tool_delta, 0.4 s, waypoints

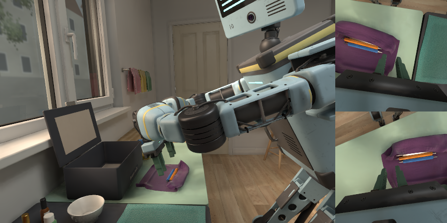R 5 320 893, 25 97 -6, -22 0 -97, 25. L -38 319 712, 26 96 -6, -24 0 -97, 27. Base. Camera 389, -1 14 99, 100 5 0

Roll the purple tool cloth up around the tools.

R518497509500486500512 L506504517500485500502
